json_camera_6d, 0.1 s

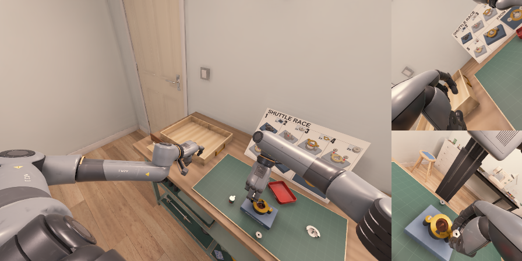R 241 261 603, 0 81 58, -65 44 -62, 12, tips 17 33 123, 25 62 124, 6 61 123, -14 43 56. L -9 131 707, 12 58 81, -64 66 -38, 20, tips 17 -21 108, 26 -72 109, 6 -44 75, -13 -40 66. Camera 1440, 0 -82 -57
{"right": {"position": [0.241, 0.261, 0.603], "rotation": [0.760, 0.380, -0.528, -0.650, 0.441, -0.618], "gripper": 0.012, "thumb": [0.017, 0.033, 0.123], "index": [0.025, 0.062, 0.124], "middle": [0.006, 0.061, 0.123], "ring": [-0.014, 0.043, 0.056]}, "left": {"position": [-0.009, 0.131, 0.707], "rotation": [0.757, 0.474, -0.449, -0.643, 0.664, -0.383], "gripper": 0.020, "thumb": [0.017, -0.021, 0.108], "index": [0.026, -0.072, 0.109], "middle": [0.006, -0.044, 0.075], "ring": [-0.013, -0.040, 0.066]}}

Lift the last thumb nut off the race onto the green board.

{"right": {"position": [0.241, 0.258, 0.600], "rotation": [0.776, 0.365, -0.514, -0.631, 0.451, -0.631], "gripper": 0.000, "thumb": [0.018, 0.044, 0.120], "index": [0.024, 0.055, 0.122], "middle": [0.006, 0.057, 0.123], "ring": [-0.013, 0.043, 0.056]}, "left": {"position": [-0.009, 0.131, 0.707], "rotation": [0.757, 0.474, -0.450, -0.643, 0.664, -0.383], "gripper": 0.021, "thumb": [0.017, -0.021, 0.108], "index": [0.026, -0.072, 0.109], "middle": [0.006, -0.044, 0.075], "ring": [-0.013, -0.040, 0.066]}}
